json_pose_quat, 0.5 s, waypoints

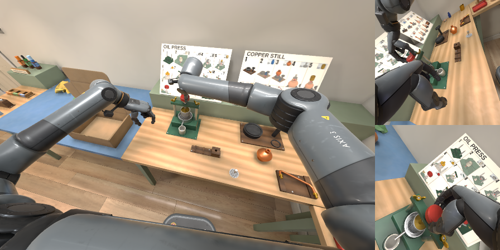R 693 89 227, -1 -3 -100, 95 31 -2, 43, tips 16 15 123, 26 75 124, 6 74 125, -14 43 56. L 512 259 194, 0 0 -100, -45 89 0, 29, tips 17 -15 124, 26 -77 125, 6 -44 75, -13 -40 66. Base. Camera 126 9 650, 65 8 -76, 12 -99 0
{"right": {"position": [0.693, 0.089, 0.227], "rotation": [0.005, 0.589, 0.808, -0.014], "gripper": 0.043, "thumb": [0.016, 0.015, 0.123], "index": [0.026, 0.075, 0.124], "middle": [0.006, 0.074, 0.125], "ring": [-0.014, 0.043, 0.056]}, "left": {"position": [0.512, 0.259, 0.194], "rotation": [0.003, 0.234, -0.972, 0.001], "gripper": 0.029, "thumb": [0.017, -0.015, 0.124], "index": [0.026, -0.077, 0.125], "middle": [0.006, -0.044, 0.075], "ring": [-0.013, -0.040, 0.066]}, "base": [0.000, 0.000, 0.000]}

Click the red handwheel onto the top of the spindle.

{"right": {"position": [0.692, 0.089, 0.212], "rotation": [0.003, 0.589, 0.808, -0.017], "gripper": 0.028, "thumb": [0.021, 0.061, 0.107], "index": [0.024, 0.054, 0.119], "middle": [0.006, 0.048, 0.115], "ring": [-0.013, 0.043, 0.056]}, "left": {"position": [0.513, 0.260, 0.193], "ring": [-0.013, -0.041, 0.066]}}
